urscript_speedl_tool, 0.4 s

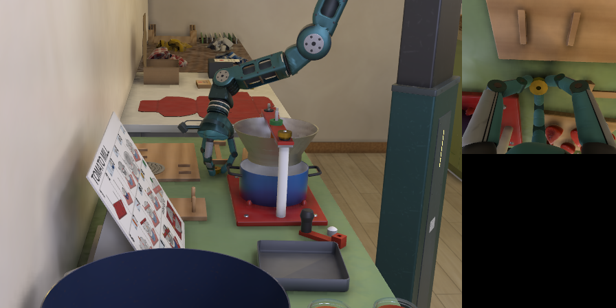R -30 579 1734, 1 100 0, 38 0 93, 24, tips 0 -21 152, 18 10 152, -17 10 151. Base. Camera 1356, 1 30 96, 100 -2 0

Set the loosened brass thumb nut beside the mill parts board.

speedl(in_tool([0.002, 0.001, 0.004, 0.00, 0.00, 0.00]), a=5)
rq_move(239)
set_thumb([0.000, 0.000, 0.000])
set_index([0.000, 0.000, 0.000])
set_middle([0.000, 0.000, 0.000])
set_base([0.000, 0.000, 0.000])
